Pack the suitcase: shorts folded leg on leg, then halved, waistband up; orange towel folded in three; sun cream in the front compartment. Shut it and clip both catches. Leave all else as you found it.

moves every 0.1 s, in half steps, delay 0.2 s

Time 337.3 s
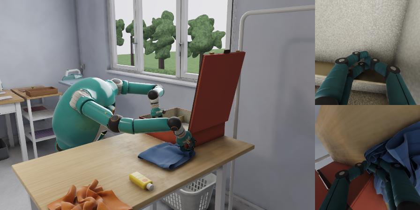C515 R544654582545579543425559470000t500496644i512512645m488509648e445612571 L498654667515598486430500428000t500501641i512494646m488508640e498603750

Rm500474486
R508502488 L498502504
R508502488498502496500
hold
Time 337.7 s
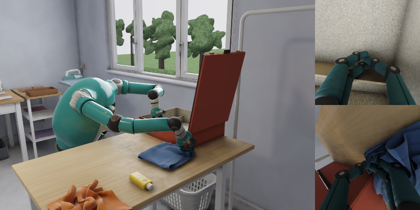C515 R544654581544579543425559470000t500496644i512512645m488510648e445612571 L498654668515598486430500429000t500501641i512494646m488508640e498603750

hold
R508502488 L498502506
hold
R508502486 L498502506
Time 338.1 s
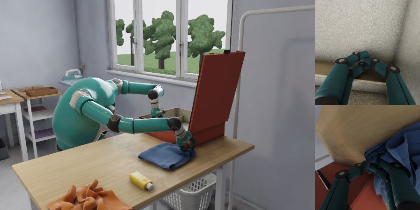C515 R544654581545579543425559469000t500496644i512512645m488510648e445612571 L498654668515598486430500429000t500501641i512494646m488508640e498603750

R508502486 L496502506
R508502486498502496500 L496502508
R509500484
hold
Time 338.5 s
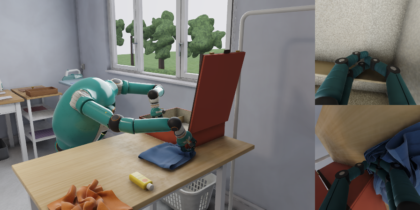C515 R544654581545579542426559469000t500496644i512511645m488510649e445612572 L498654668515598486430500429000t500501641i512494646m488508640e498603750

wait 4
L496502510
R507500484 L494504510
R509500482498504494500 L494504510
hold
R509500482t500524485 L494504512
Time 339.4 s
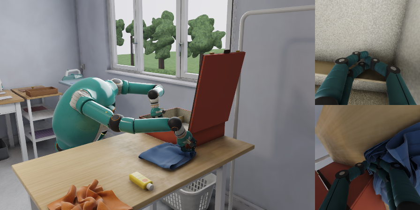C515 R545654580545579542426559469000t500496644i512511645m488511649e445612572 L498654668515598486429501429000t500501641i512494646m488508640e498603750

R509500480 L492504512
hold
hold
hold
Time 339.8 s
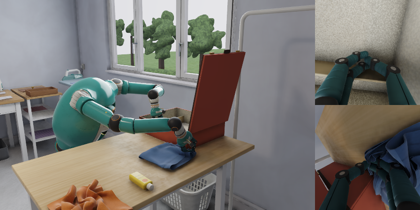C515 R545654580545578542426560469000t500496644i512511645m488511649e446611572 L498653668515598486429501429000t500501641i512494646m488508640e498603750

R509500480496504496500 L492504514
R509500478
R509500478498504494500 L491504516
R509500476498504494500
L491504516
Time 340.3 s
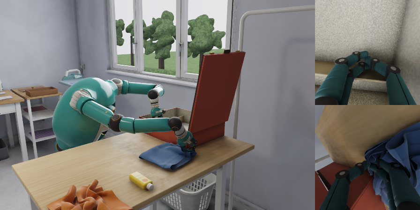C515 R545654580545579542426559468000t500496644i512511645m488511649e446611572 L498653668514598486429500430000t500501641i512494646m488508640e498603750

R509500474496504494500 L491504518
Rm500471485
Ri500483492
hold
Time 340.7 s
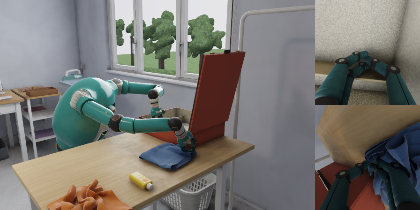C515 R545654580546578542427560467000t500497644i512510645m488512649e446611572 L498653668514598486429500430000t500501641i512494646m488508640e498603750

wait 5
R507498476 L489504518
R509498474
L489504520
R509498472496506494500 L487504520
hold
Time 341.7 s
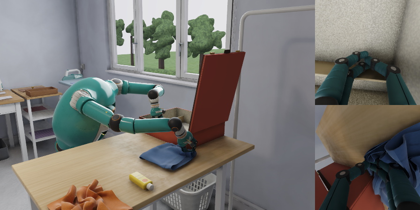C515 R545654580546578542427560467000t500497644i512510645m488512649e446611572 L498653668514598486429500430000t500501641i512494646m488508640e498603751

R507498472 L487504520
R507498472496504496500t500523485
Rm500470484 L489504520
hold
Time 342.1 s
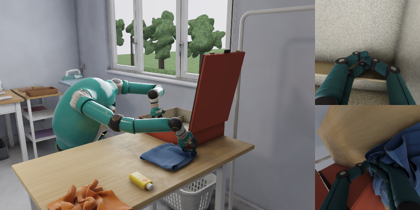C515 R546654579547578541427561467000t500497644i512510645m488512649e446611572 L497653669514598486428500430000t500502641i512494646m488508640e498603751

hold
hold
hold
hold
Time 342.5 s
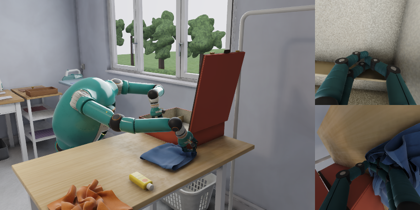C515 R546654579547578541427560467000t500497644i512510645m488512649e446611572 L498653669514598486428500430000t500502641i512494646m488508640e498603751

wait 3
R505498472496504496500i500483492 L487504522
hold
R507498470 L487504522
R507498468496506494500 L487504522
R507498468 L487504524
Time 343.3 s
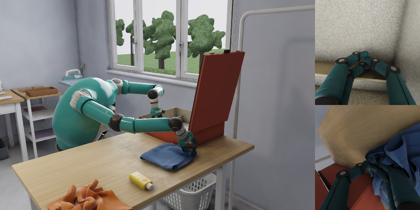C515 R546654579547578541428560467000t500497644i512510645m488512649e446611573 L497653669514598486428500430000t500502641i512494646m488508640e498603751

R507498466
Lt500505502
hold
hold
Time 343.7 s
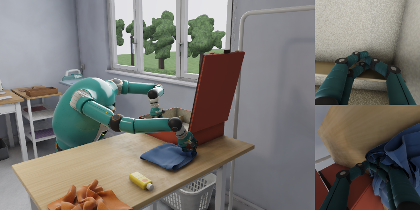C515 R546654579547578541428561467000t500497644i512510645m488512649e446611572 L497653669514598486428500430000t500502641i512494646m488509640e498603751

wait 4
R507498468
hold
R509498466 L487504524
R509498464494504494500
L485506526
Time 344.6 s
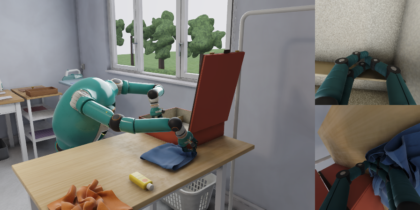C515 R546654579547578541428561467000t500497644i512511646m488513649e446611573 L497653669514598486428500430000t500502641i512494646m488509640e498603751

R509498462
R509498460 L485504528
hold
Rt500524484i500482491
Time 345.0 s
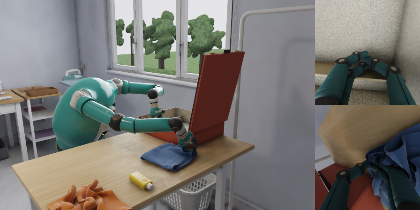C515 R547654579547578541429561466000t500497644i512511646m488513649e447611573 L497653669514598486428500431000t500502641i512494646m488509640e498603751

R507498460494508494500 L485506526
hold
hold
hold
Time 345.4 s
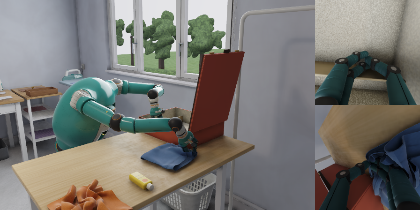C515 R547654579548578541429561466000t500497644i512511646m488513650e446611573 L497653669514598486428500431000t500502641i512494646m488509640e498603751

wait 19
R507498458
hold
R509498456
R509498456494506494500
R509498456
R500500500500500500500 L500500500500500500500
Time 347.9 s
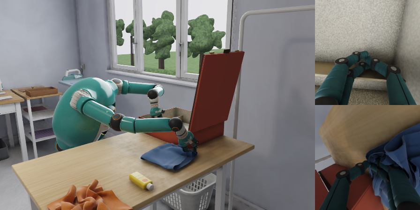C515 R547654579548578541429561466000t500497644i512511646m488513650e447611573 L497653669514598486428500431000t500502641i512494646m488509640e498603751

hold
hold
hold
hold
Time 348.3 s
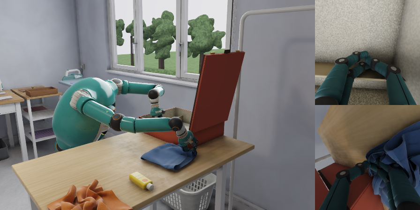C515 R547654580547578541429561465000t500497644i512512646m488513650e447611573 L497653669513598487427501432000t500502641i512494646m488508640e498603750

hold
R504502490
R504502488498502498500 L498500506
R506500486
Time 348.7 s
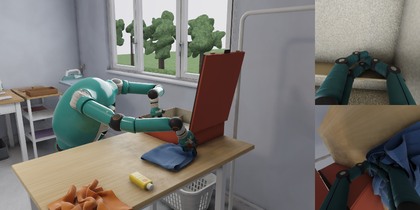C515 R547654580547578541429561465000t500497644i512512646m488513650e447611573 L497653669513598486427501431000t500502641i512494646m488508640e498603750

R505500484498502496500 L496502506
R505500482496502496500 L496502508
R505500480
R507500480
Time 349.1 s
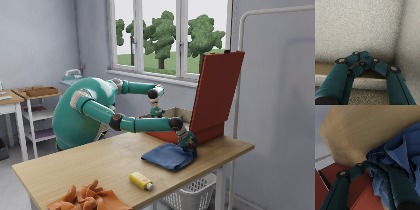C515 R547654580548578541430561464000t500497644i512512646m488513650e447611573 L497653669514598486427501431000t500502641i512494646m488508640e498603751

R507500478496502496500 L494502510
R507500476
R509500472496504494500
R509500472 L494502512
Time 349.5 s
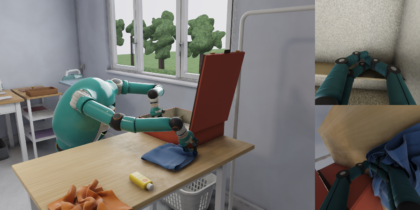C515 R547654580547578540430561463000t500497644i512512646m488513650e447610574 L497653669513598486427501432000t500502641i512494646m488508640e498603751

R509500470494504496500
hold
hold
hold
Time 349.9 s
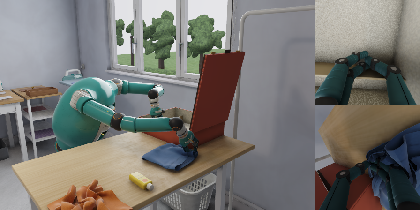C515 R548654579548578540430561463000t500497644i512512646m488513650e448610574 L497653668513598486427500432000t500502641i512494646m488508640e498603751

hold
R515500456492504490500 L489502520
R522500443486504486500 L485502526
R518498443486506488500 L483504529
R500500500500500500500 L500500500500500500500
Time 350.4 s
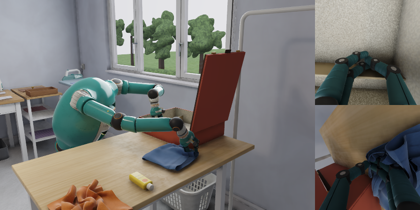C515 R550654579550578538433563460000t500497644i512512646m488513650e448610575 L498653668513598485426500433000t500502641i512494646m488509640e498602751

hold
hold
hold
hold
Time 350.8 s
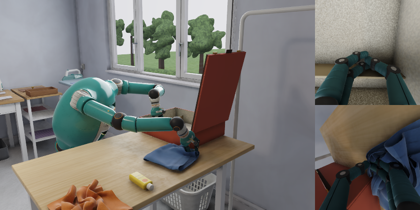C515 R549654580549578539433562460000t500497644i512512646m488513649e449610575 L498653668513598486425500434000t500502641i512494646m488508640e498603750

R504502490498502498500
R504502488 L496500508
R504500486496500496500 L494500508
R505500484 L494500510
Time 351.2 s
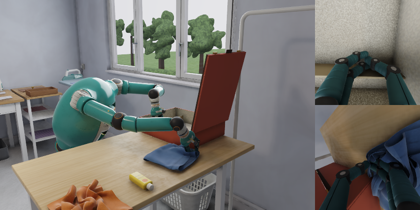C515 R550654580549578539433562460000t500497644i512512646m488513649e449610575 L498653668513598485425500433000t500502641i512494646m488508640e498603750

R505502482
R505500482496504496500 L492500512
R505500480
R505500476 L490500514
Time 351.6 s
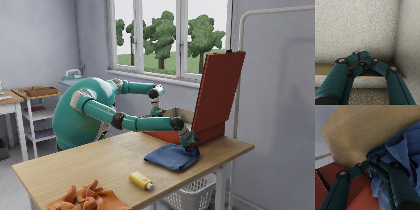C515 R550654580550578538434563458000t500497644i512512646m488513649e449610575 L498653668513598485425500434000t500502641i512494646m488508640e498603751

R507500476496502496500
R507500474 L491502516
R507500472494504494500
R507500470 L489500518
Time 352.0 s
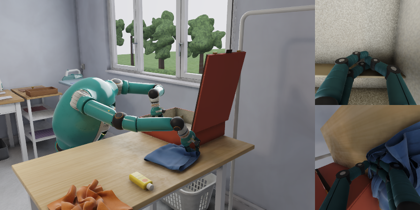C515 R550654580550578538434563458000t500497644i512512646m488513650e449609576 L498653668513598485425500434000t500502641i512494646m488508640e498603751

hold
hold
hold
R516500451488504488500 L481502533
R524500435482504485500 L473502545
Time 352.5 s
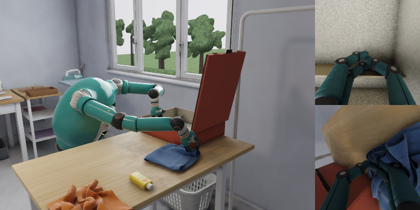C515 R551654580550578538435563457000t500497644i512512646m488513649e449610576 L498653668513598485424500434000t500502641i512494646m488508640e498602751

R500500500500500500500 L500500500500500500500
R496500500502502502500 L502500498
L500494504
hold
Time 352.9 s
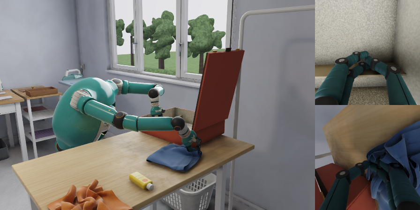C515 R551654581550578538437563455000t500497644i512513647m488512649e450610576 L498652668511598486423500436000t500502641i512494646m488508640e498602750

hold
L498500504498498498500
hold
hold
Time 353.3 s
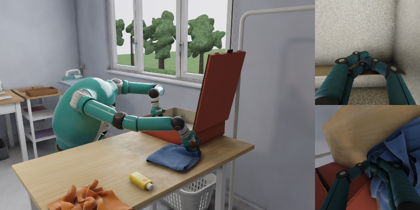C515 R552654581551577538437563455000t500497644i512513647m488512649e450610576 L498652668513598485424500435000t500502641i512494646m488508640e498602751

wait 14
R502500488 L498500506
R501500484498502498500 L496502506
R503500482 L496502508
R503500480
R501500478496502496500 L496502510
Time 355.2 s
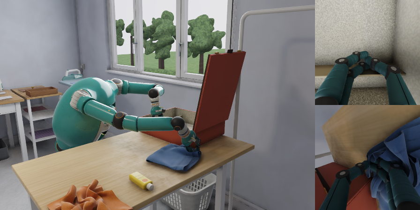C515 R552654580551577538437563455000t500497644i512513647m488512649e450610576 L498652668513598484424500435000t500502641i512494646m488508640e498602752

R501500476 L494502510
R503500474 L494504512
R503500472496502498500
R503500468 L494504514
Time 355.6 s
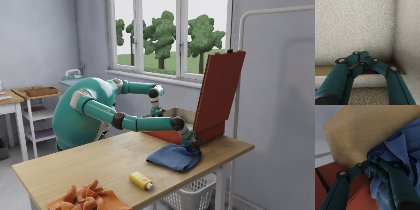C515 R552654580551577538438564454000t500497644i512513647m488512649e450610576 L498652668513598484423500436000t500502641i512494646m488508640e498602752

R503500466494504496500 L493504516
R503500464
R503500462 L493506516
hold
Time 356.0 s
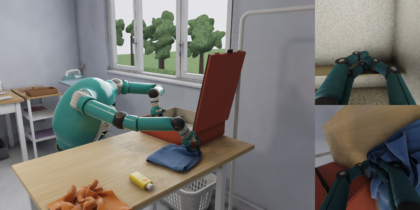C515 R552654580551577537439563453000t500497644i512513647m488512649e450609577 L498652668513598484423500436000t500502641i512494646m488508640e498602752

hold
hold
R503500462 L493504518
R505500460494504494500
hold
